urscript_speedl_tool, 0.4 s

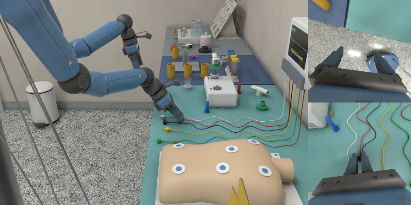R 83 611 1136, 60 80 5, 8 0 -100, 16. L -90 509 1456, 24 97 5, -2 6 -100, 94. Base. Camera 633, -1 43 90, 100 3 0

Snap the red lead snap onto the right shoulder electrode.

speedl(in_tool([0.118, 0.050, -0.111, -0.07, -0.07, 0.01]), a=5) # right
rq_move(255) # right
speedl(in_tool([0.000, 0.000, 0.000, 0.00, 0.00, 0.00]), a=5) # left
rq_move(0) # left
set_base([0.000, 0.000, 0.000])
